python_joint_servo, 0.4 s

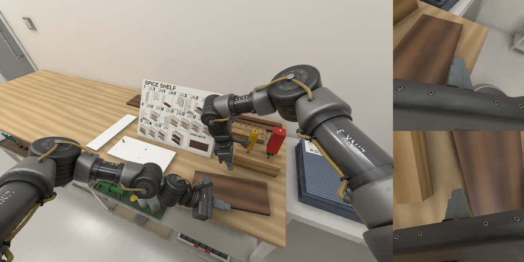R joints 97 6 -127 76 -76 22 85, 531 -192 49, -22 -25 -94, -93 34 13, 0. L joints 74 13 -115 107 -8 -8 -118, 369 -136 49, -11 -84 -52, -98 18 -8, 0. Torso joints 782. Base. Head -6 42. Camera 133 -9 625, 74 -8 -67, -10 -99 0
right.servo_j([1.688, 0.099, -2.215, 1.321, -1.319, 0.384, 1.480])
right.gripper.move(0.000)
left.servo_j([1.291, 0.229, -2.003, 1.864, -0.137, -0.135, -2.052])
left.gripper.move(0.000)
torso.move(0.782)
base.move(0.000, 0.000, 0.000)
head.move(-0.102, 0.732)

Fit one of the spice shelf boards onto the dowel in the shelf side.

right.servo_j([1.644, 0.094, -2.222, 1.293, -1.293, 0.359, 1.476])
left.servo_j([1.248, 0.226, -2.019, 1.820, -0.118, -0.117, -2.096])
